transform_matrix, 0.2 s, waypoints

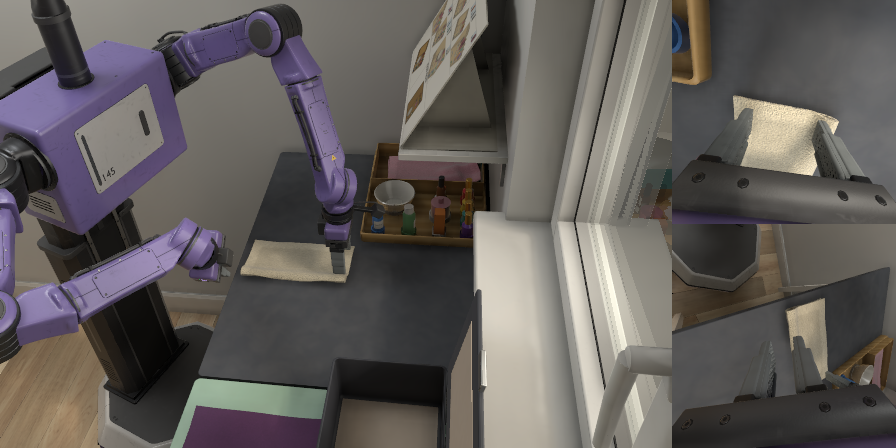R 341 -22 896, -20 53 -82, -29 77 57, 23. L 496 198 792, 0 0 -100, 35 -94 0, 70. Base. Camera 1075 -710 1829, -41 63 -66, 87 49 -7
right matrix: -0.935 -0.292 -0.202 0.341 -0.356 0.767 0.534 -0.022 -0.001 0.571 -0.821 0.896; gripper: 0.023
left matrix: 0.936 0.351 0.000 0.496 0.351 -0.936 -0.002 0.198 0.000 0.002 -1.000 0.792; gripper: 0.070
base: 0.000 0.000 0.000

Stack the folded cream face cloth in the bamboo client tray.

right matrix: -0.935 -0.292 -0.203 0.341 -0.356 0.767 0.534 -0.022 -0.001 0.571 -0.821 0.896
left matrix: 0.936 0.351 0.003 0.496 0.351 -0.936 -0.002 0.198 0.002 0.003 -1.000 0.780
